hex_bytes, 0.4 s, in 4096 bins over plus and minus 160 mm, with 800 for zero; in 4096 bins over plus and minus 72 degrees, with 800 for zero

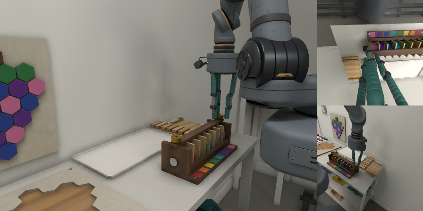R 204 197 720, 0 100 0, 4 0 -100, 32. Base. Camera 308, 0 23 97, 100 0 0

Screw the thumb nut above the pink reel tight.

7FE8008038057FC270BFB800800800
